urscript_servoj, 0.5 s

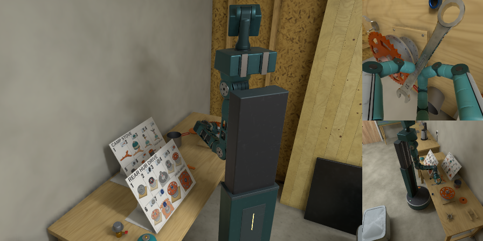R joints -10 -1 102 -66 -76 -83, 488 -84 145, 49 -32 -81, -15 89 -44, 9, tips 0 -23 138, 6 3 135, -7 4 136. Torso joints 813. Base. Camera -939 556 996, 87 -26 -42, -30 -95 -2
servoj([-0.1802, -0.0260, 1.7885, -1.1515, -1.3211, -1.4498])
rq_move(240)
set_thumb([0.000, -0.023, 0.138])
set_index([0.006, 0.003, 0.135])
set_middle([-0.007, 0.004, 0.136])
set_torso([0.813])
set_base([0.000, 0.000, 0.0000])

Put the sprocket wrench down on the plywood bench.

servoj([-0.1044, 0.0144, 1.7198, -0.8546, -1.2103, -1.7913])
rq_move(255)
set_thumb([0.000, -0.016, 0.133])
set_index([0.001, 0.001, 0.132])
set_middle([-0.002, 0.001, 0.132])
